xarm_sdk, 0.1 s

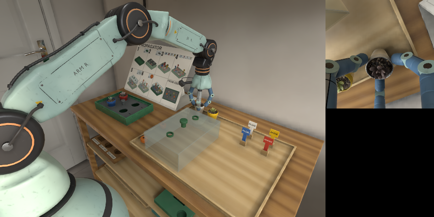R -39 -664 59, 0 1 -100, 50 -87 0, 44, tips 0 -30 146, 26 15 146, -26 15 146. Base. Camera -474 -19 474, 63 -60 -49, -70 -72 -3
arm.set_servo_cartesian([-38.9, -663.8, 58.7, -179.8, -0.2, 29.8])
arm.set_gripper_position(261)
arm.move_thumb(0.0, -29.8, 146.2)
arm.move_index(25.6, 14.7, 146.5)
arm.move_middle(-26.0, 15.2, 146.3)
base.move(0.0, 0.0, 0.0)

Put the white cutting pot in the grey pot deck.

arm.set_servo_cartesian([-38.9, -663.8, 58.7, -179.7, -0.2, 29.7])
arm.set_gripper_position(165)
arm.move_thumb(0.0, -28.2, 146.2)
arm.move_index(22.2, 13.0, 145.7)
arm.move_middle(-23.1, 13.1, 145.5)
base.move(-0.1, -0.1, 0.0)
